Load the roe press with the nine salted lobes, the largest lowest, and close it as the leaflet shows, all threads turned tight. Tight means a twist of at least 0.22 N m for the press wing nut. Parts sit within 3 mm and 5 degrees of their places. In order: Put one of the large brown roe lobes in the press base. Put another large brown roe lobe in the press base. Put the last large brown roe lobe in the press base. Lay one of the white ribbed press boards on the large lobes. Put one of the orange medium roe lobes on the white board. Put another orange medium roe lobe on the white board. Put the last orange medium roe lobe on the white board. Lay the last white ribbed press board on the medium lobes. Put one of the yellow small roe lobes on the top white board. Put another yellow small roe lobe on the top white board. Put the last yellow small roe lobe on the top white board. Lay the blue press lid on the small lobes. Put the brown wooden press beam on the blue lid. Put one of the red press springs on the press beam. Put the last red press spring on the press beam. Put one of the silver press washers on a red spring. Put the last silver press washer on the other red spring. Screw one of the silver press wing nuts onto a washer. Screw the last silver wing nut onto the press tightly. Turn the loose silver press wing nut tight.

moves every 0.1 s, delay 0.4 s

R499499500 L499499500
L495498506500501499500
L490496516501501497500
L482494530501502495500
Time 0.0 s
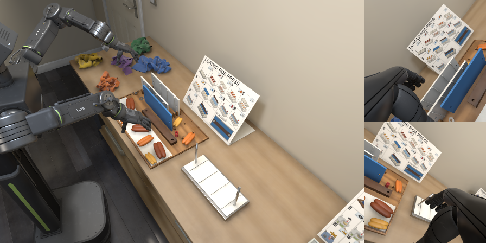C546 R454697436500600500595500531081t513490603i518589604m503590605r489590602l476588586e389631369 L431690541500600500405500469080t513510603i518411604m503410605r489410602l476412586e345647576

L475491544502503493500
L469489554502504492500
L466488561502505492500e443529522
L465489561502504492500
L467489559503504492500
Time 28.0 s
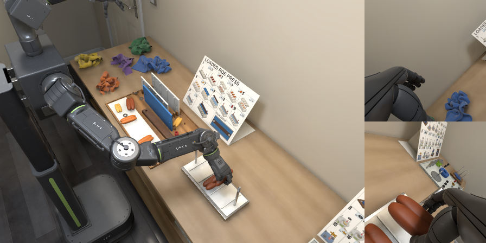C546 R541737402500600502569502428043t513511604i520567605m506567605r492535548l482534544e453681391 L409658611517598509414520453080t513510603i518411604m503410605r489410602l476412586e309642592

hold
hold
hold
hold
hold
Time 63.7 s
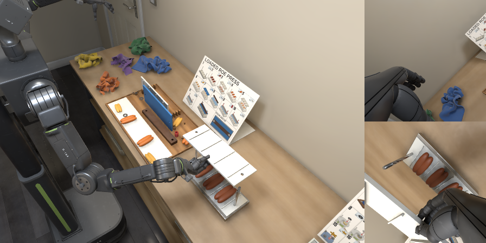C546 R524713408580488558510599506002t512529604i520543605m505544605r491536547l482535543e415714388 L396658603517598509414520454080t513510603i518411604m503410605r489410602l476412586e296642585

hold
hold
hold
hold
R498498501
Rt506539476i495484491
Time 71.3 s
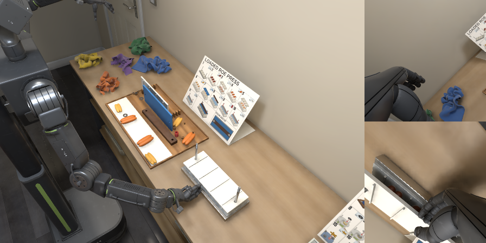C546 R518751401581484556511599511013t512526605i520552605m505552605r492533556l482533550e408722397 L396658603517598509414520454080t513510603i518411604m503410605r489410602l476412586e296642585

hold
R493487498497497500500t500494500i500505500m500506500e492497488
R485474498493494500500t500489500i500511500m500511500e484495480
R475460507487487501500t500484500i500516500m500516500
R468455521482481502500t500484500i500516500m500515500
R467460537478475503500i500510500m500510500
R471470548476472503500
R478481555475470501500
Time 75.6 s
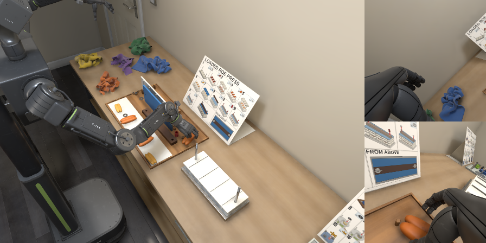C546 R510759485516596524584499445055t512505605i520573605m505573605r492533556l482533550e439707425 L396658603517598509414520454080t513510603i518411604m503410605r489410602l476412586e296642584

hold
hold
hold
Rt500505500i500495500m500494500
Rt500511500i500489500m500489500
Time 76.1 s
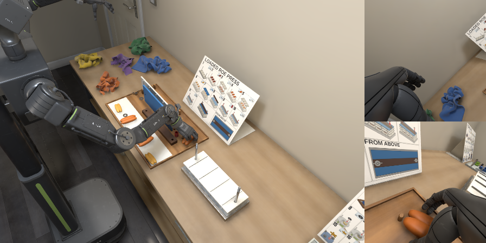C546 R510764485517596524583499444055t512505605i520573605m505573605r492533556l482533550e438708428 L396658603517598509414520454080t513510603i518411604m503410605r489410602l476412586e296642584

Rt500511500i500488500m500489500
Rt500505500i500495500m500495500
Rt500500499
Rt501505499i500499500m500497499r500500499l500500499
Rt501507499i500497499r500500497l501500498
Rt500508499i500496499m500495498
Rr500500497l501500498
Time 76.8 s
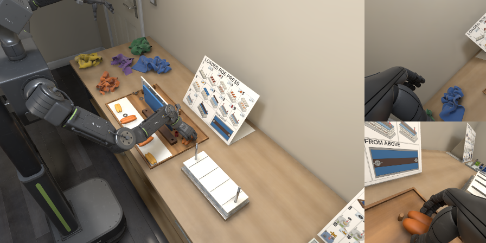C546 R510764485517596524583499444037t512513605i520562606m505564606r492533556l482533550e438708428 L396658603517598509414520454080t513510603i518411604m503410605r489410602l476412586e296642584

R500497499m500495499l500500498
R501490498r500500498l500500498
R504478496r500500498l500500498e508492493
R513467487500502501500
R528460473500504502500
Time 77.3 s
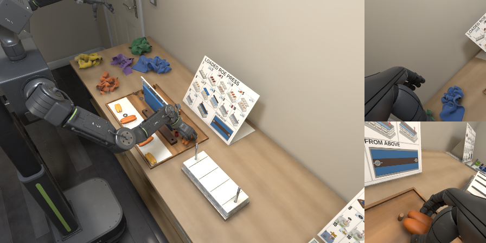C546 R510764485517596524583499444036t513514604i520561605m505563605r492533553l483533548e438708428 L396658603517598509414520454080t513510603i518411604m503410605r489410602l476412586e296642584

R540461458500507503500r500501499l500501499
R548465445500509503500
R548471437500511503500
R545475431499512502500
R538478427499514501500r500501499l500501499e512477484
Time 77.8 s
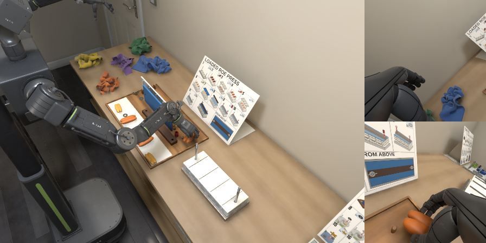C546 R514756483517596523582500442035t512514604i520561605m505563605r492533550l482533545e441705425 L396658603517598509414520454080t513510603i518411604m503410605r489410602l476412586e296642584

R532481423499514500500e510479479
R525483420500514499500
R517487417500512498500
R508494418500510497500
R499504422500508496500
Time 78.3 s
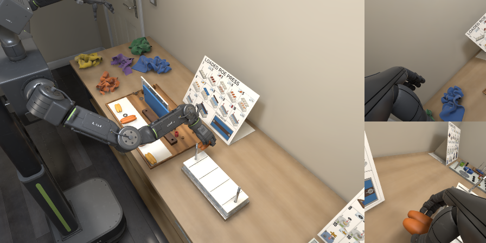C546 R532745459516597521573503431035t512514604i520561605m505563605r492534549l482534544e447696419 L396658603517598509414520454080t513510603i518411604m503410605r489410602l476412586e296642584

R494514436500505496500
R493522458
R495522478
R497515492
R498507498
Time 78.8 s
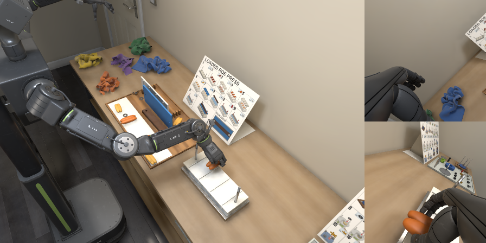C546 R539741427521596518561501421035t512514604i520561605m505563605r492535548l482535544e446692405 L396658603517598509414520454080t513510603i518411604m503410605r489410602l476412586e296642584

hold
hold
R498499499
R498500499
R499504500500501500500
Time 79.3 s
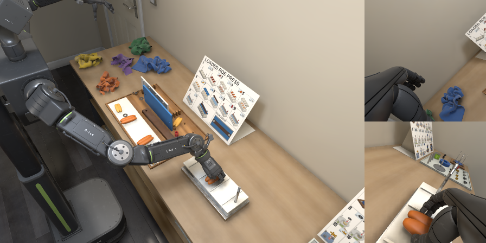C546 R538748416524596517559500419035t512514604i520561605m505563605r492535548l482535544e443694400 L396658603517598509414520454080t513510603i518411604m503410605r489410602l476412586e296642585

R500508501500502500500
hold
R500504501
hold
hold
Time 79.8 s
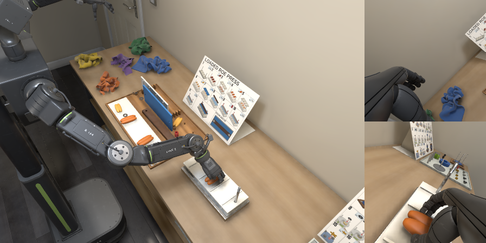C546 R538749416524596517559500419035t512514604i520561605m505563605r492535548l482535544e443694400 L396658603517598509414520454080t513510603i518411604m503410605r489410602l476412586e296642585

hold
hold
hold
hold
hold
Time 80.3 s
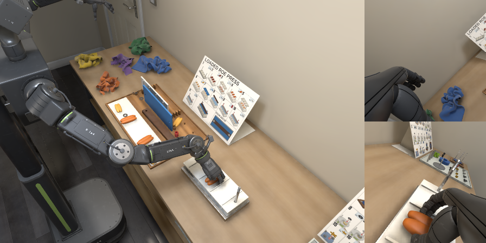C546 R538751416524596517557500418035t512514604i520561605m505563605r492535548l482535544e444694402 L396658603517598509414520454080t513510603i518411604m503410605r489410602l476412586e296642585

hold
Rt500504500i500499500m500497499
R499498500t500499500i500499500m500499500
Ri500501500m500501500
R499497500t500499500i500502500m500502500
R499497500t500499500i500503500m500503500
R498494499500501500500t500498500i500503500m500503500
R498484499t500496500i500506500m500505500r500500502l500500501
R498471501500499499500t500497500r500500503l501498503
